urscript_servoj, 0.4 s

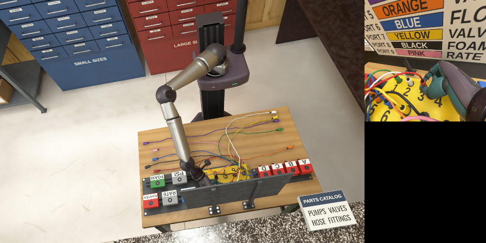R joints 52 88 47 69 18 28 -49, 660 -76 82, 0 70 -71, 100 1 0, 2, tips 16 36 123, 16 60 125, 7 45 63, -10 43 56, -22 42 51. Torso joints 855. Base. Camera 1012 -174 1408, -51 -4 -86, 12 99 -12
servoj([0.9095, 1.5289, 0.8268, 1.2111, 0.3121, 0.4819, -0.8635])
rq_move(250)
set_thumb([0.016, 0.036, 0.123])
set_index([0.016, 0.060, 0.125])
set_middle([0.007, 0.045, 0.063])
set_ring([-0.010, 0.043, 0.056])
set_little([-0.022, 0.042, 0.051])
set_torso([0.855])
set_base([0.000, 0.000, 0.0000])

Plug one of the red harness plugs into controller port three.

servoj([0.9007, 1.5560, 0.8182, 1.1846, 0.3056, 0.4964, -0.8705])
rq_move(255)
set_thumb([0.018, 0.063, 0.111])
set_index([0.022, 0.031, 0.111])
set_little([-0.021, 0.042, 0.051])
set_base([0.000, 0.000, -0.0001])
